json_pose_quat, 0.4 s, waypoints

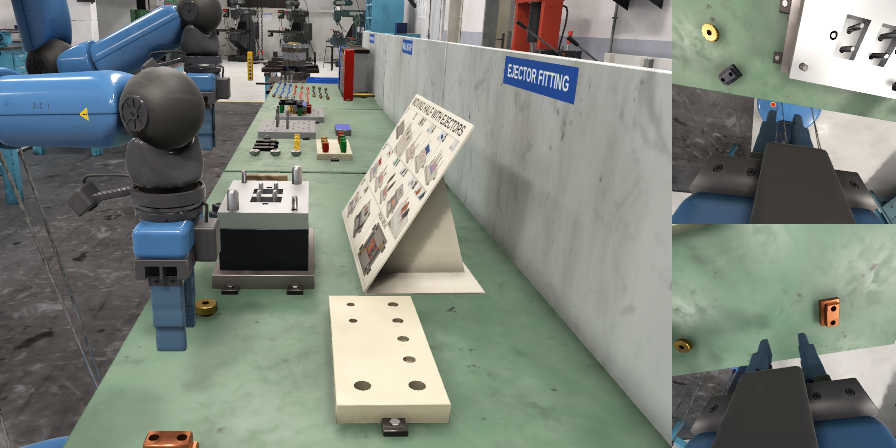R 456 -428 98, 0 1 -100, 0 -100 -1, 40. L 406 111 191, 0 -1 -100, 0 -100 1, 23. Base. Camera 588 -1007 398, 5 95 -31, 100 -4 2
{"right": {"position": [0.456, -0.428, 0.098], "rotation": [0.005, -1.000, 0.002, 0.002], "gripper": 0.040}, "left": {"position": [0.406, 0.111, 0.191], "rotation": [0.003, 1.000, -0.002, 0.002], "gripper": 0.023}, "base": [0.000, 0.000, 0.000]}

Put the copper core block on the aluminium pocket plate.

{"right": {"position": [0.462, -0.516, 0.064], "rotation": [0.002, -1.000, 0.006, -0.001]}, "left": {"position": [0.328, 0.180, 0.183], "rotation": [0.001, 1.000, -0.002, -0.001]}}
